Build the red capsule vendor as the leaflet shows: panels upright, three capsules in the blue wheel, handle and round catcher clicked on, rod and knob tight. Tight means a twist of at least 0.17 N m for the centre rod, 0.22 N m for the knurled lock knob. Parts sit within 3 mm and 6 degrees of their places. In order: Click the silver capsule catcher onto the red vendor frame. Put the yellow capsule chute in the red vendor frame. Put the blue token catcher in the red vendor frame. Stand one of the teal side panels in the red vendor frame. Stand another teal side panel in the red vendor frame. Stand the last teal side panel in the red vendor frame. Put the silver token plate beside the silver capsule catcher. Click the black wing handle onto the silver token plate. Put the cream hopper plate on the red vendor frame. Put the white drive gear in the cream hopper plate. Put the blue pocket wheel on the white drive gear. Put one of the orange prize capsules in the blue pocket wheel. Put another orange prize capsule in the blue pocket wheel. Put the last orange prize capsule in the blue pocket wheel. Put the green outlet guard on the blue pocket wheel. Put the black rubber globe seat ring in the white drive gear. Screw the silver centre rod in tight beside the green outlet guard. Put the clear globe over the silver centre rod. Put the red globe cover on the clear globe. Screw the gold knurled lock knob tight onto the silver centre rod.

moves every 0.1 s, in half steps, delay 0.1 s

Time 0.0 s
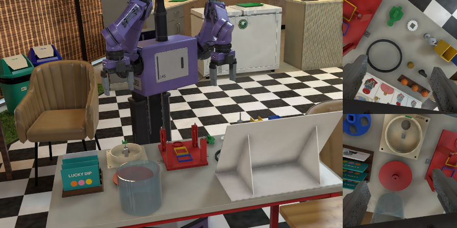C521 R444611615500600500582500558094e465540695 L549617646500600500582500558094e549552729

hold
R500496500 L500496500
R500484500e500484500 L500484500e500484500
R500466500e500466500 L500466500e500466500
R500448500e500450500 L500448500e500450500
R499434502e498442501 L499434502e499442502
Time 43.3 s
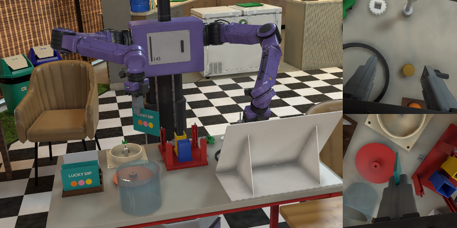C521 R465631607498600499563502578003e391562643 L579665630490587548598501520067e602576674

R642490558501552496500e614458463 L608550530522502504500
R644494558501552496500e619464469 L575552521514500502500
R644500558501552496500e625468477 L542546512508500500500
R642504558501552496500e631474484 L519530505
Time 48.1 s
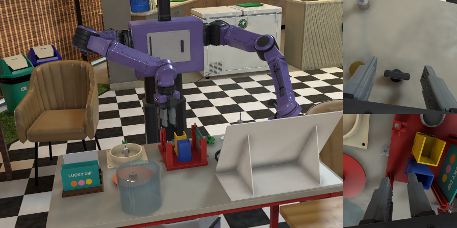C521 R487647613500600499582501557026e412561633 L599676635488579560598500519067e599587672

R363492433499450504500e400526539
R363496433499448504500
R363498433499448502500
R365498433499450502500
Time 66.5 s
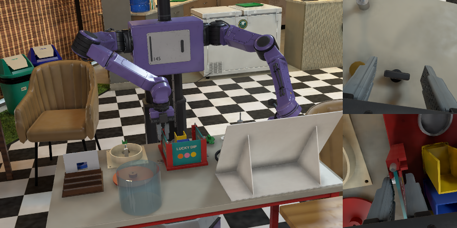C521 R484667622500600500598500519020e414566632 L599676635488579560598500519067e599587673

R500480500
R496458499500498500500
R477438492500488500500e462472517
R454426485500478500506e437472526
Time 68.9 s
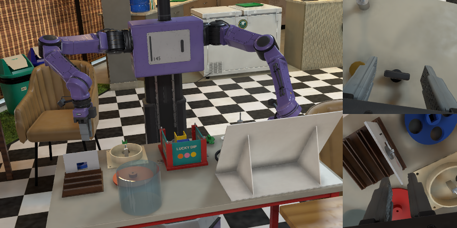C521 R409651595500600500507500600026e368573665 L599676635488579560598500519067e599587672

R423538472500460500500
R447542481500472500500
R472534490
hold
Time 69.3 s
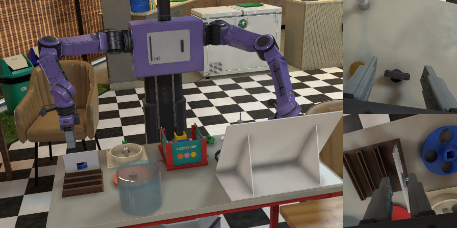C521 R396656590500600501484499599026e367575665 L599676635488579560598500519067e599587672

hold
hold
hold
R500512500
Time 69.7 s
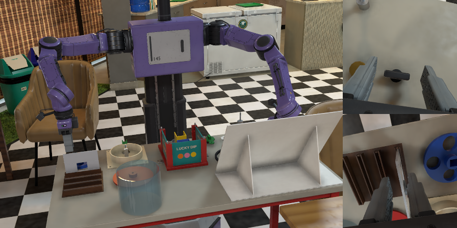C521 R395658590500600500481500598026e368575664 L599676635488579560598500519067e599587672

R500526500498500501500e499514498
R499542502e504514493
R499550502
R500548500
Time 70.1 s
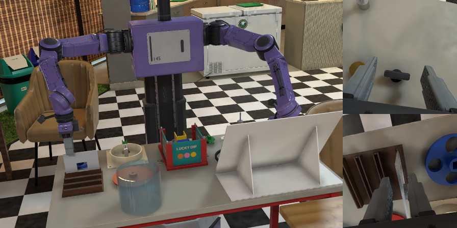C521 R395663590500600500481500598026e368577664 L599676635488579560598500519067e599587672

R500540500
R500524500
hold
hold
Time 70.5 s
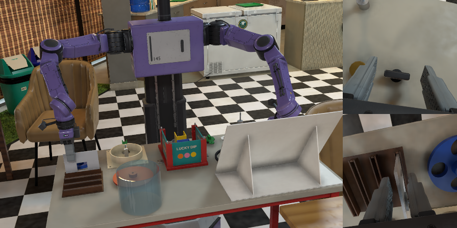C521 R395669590500600500481500598026e369578662 L599676635488579560598500519067e599587672

hold
R500500500500500500474
hold
hold
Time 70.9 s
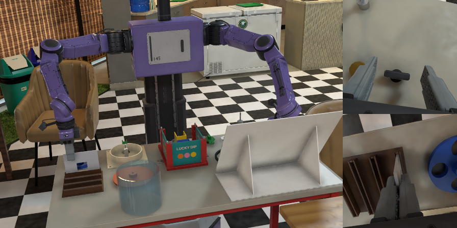C521 R395669590500600499481501598003e369578662 L599676635488579560598500519067e599587672

hold
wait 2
R500482500
R502460501
R517432507
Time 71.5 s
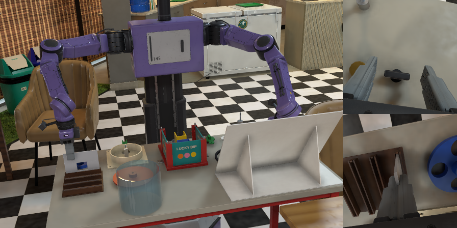C521 R395668590499600499481500598003e369578662 L599676635488579560598500519067e599587672

R539414517
R568412531
R594420543
R610432551
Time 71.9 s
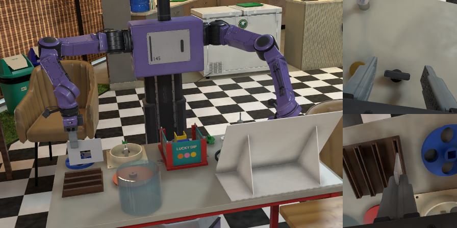C521 R401656593500600499481501598003e367575665 L599676635488579560598500519067e599587672

R620442554
R623448557e511484484
R627452558502498499500e518482474
R629456559e524478465
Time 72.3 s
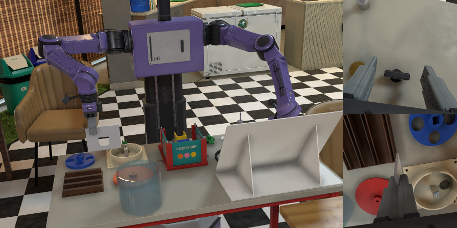C521 R419646601499600499481501598003e367573665 L599676635488579560598500519067e599587672

R629460559e530472459
R629462559
R628466561
R630466561
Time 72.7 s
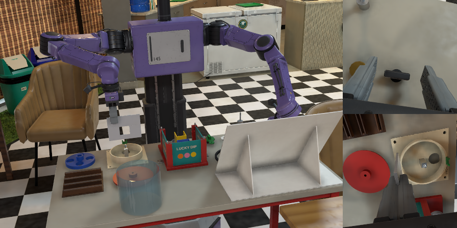C521 R439640610499600499480501598003e372569659 L599676635488579560598500519067e599587672

R630470561e569456438
R632472562e580458437
R633476560e588458437
R632480562e600460440
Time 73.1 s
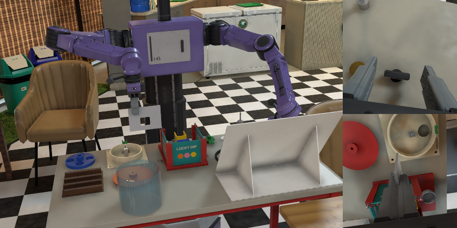C521 R460635619499600499480500598003e382562649 L599676635488579560598500519067e599587672

R633484560e605462444
R631496559e612470448
R623508557e617480453
R593524545
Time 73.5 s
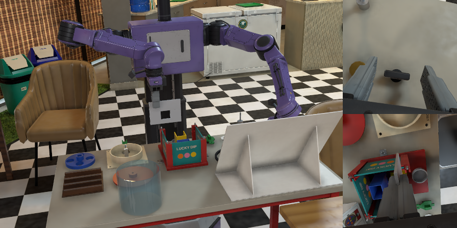C521 R480633628499600499480500598003e399555640 L599676635488579560598500519067e599587672

R560534529
R529530514
hold
hold
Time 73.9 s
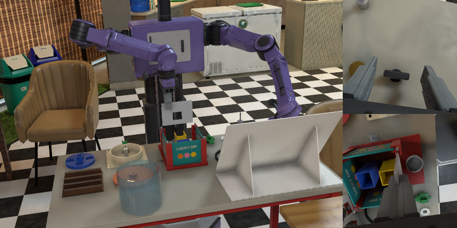C521 R490638633499600500480500598003e411555635 L599676635488579560598500519067e599587673

hold
hold
R502510501 L500512500
R502518501 L498524499
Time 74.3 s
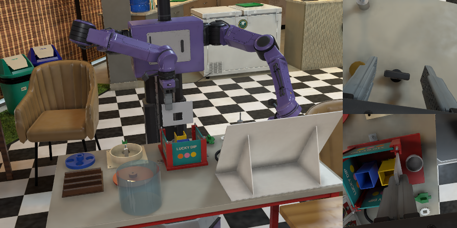C521 R490638633500600500480500598003e411555635 L599676635488579560598500519067e599587672

R500524500 L498540501
R501528498 L499550502
R500542500 L499548502
R500562500e512540487 L500540500500500500500
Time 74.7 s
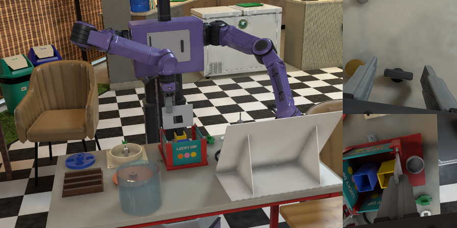C521 R491642633500600500480500598003e412557634 L599682635488579560598500519067e597591671

R500584500e515552483 L500524500
R500598500e513560483 L500512500500500500460
R500598500 L500504500500500500460
R500588500 L500502500500500500460
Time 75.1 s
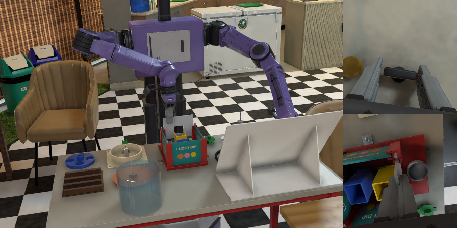C521 R491655633499600500480500598003e415563632 L599686635488579560598500519043e594595670

R500566500 L500502500500500500490
R500544500 L500502500500500500490
R500524500 L500502500500500500490
hold
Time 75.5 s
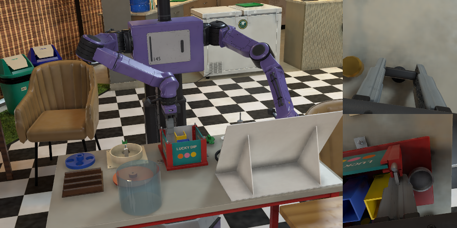C521 R491666633500600500480500598003e417570630 L599686635488579560598500519043e594595670

hold
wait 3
R500502500501502498517
hold
hold
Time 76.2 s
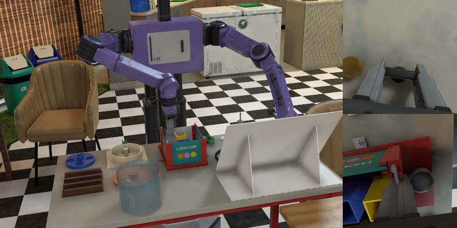C521 R491666633500600500480500598005e418570630 L599686635488579560598500519043e594595670

R500500500500500500500
R500490500 L500490500
R500470500e495490503 L500470500
R492448498500508500500 L483446508e536452518
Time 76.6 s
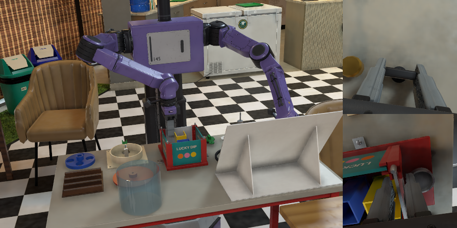C521 R491666633500600500481500598020e417571630 L599686635488579561598500519043e594595670

R478428498500520500500 L452428524
R464430496500534500520 L414424541
R454442493500542500500 L386432551498500499500
R448464492502548501500 L370444555498500501500e535440530
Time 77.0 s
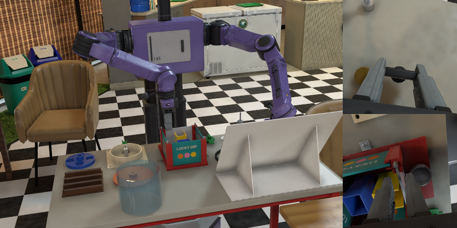C521 R488657633500600499489501599032e413565632 L593677637489579560598500519043e601586674

R446480491502550501500 L363454553494500500500e524452525
R446490491502552501500 L358462548490498499500e514462516
R446498491500552500500 L355466543484498498500e503462505
R446502493500552500500 L352472538476498497500e496464499
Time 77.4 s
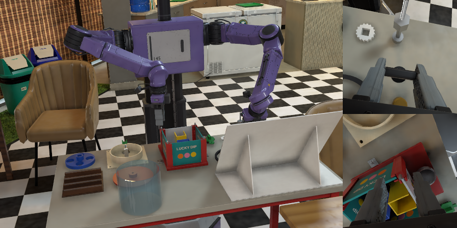C521 R480652631500600500516500599040e405560636 L573669645489581557598500519043e605577678

R444506493500552500500 L350476531468500495500e491468493
R444510493500552500500 L354480524460500495500
R444512491499552502500e456504523 L363484516454500493500
R444514491499550502500 L375488509450500492500
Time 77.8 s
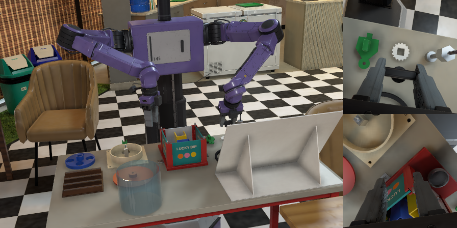C521 R471653630500600500543500590040e397560639 L550665651492589544598499519043e604571677

R446516491502550501500 L389490504446500491500
R446518491500550500500 L401492499446500493500e451464466
R446520491500552500500 L410494496446500493500e448466465
R446522493500552500500 L417494494446500493500e436470460
